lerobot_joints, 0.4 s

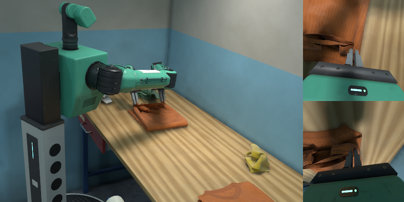R joints 80 8 -90 56 73 -99 -20, 717 -99 875, -6 -33 -94, 92 -37 7, 6. L joints 61 25 -70 93 91 -77 -55, 546 -15 876, -23 -51 -83, -91 41 0, 6. Torso joints 630. Base. Camera -991 -1295 1696, 74 56 -37, 62 -78 6
{"right_j1.pos": 80.3, "right_j2.pos": 8.5, "right_j3.pos": -90.5, "right_j4.pos": 55.7, "right_j5.pos": 72.8, "right_j6.pos": -99.3, "right_j7.pos": -19.9, "right_grip.pos": 5, "left_j1.pos": 60.7, "left_j2.pos": 25.3, "left_j3.pos": -69.9, "left_j4.pos": 92.6, "left_j5.pos": 91.3, "left_j6.pos": -76.7, "left_j7.pos": -54.9, "left_grip.pos": 6, "t1.pos": 629.6, "forward.pos": 0.0, "left.pos": 0.0, "turn_left.pos": 0.0}

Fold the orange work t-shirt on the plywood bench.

{"right_j1.pos": 80.3, "right_j2.pos": 8.2, "right_j3.pos": -90.5, "right_j4.pos": 55.1, "right_j5.pos": 72.8, "right_j6.pos": -99.2, "right_j7.pos": -20.2, "right_grip.pos": 7, "left_j1.pos": 60.7, "left_j2.pos": 25.3, "left_j3.pos": -70.0, "left_j4.pos": 92.7, "left_j5.pos": 91.3, "left_j6.pos": -76.7, "left_j7.pos": -54.9, "left_grip.pos": 7, "t1.pos": 629.6, "forward.pos": 0.0, "left.pos": 0.0, "turn_left.pos": 0.0}
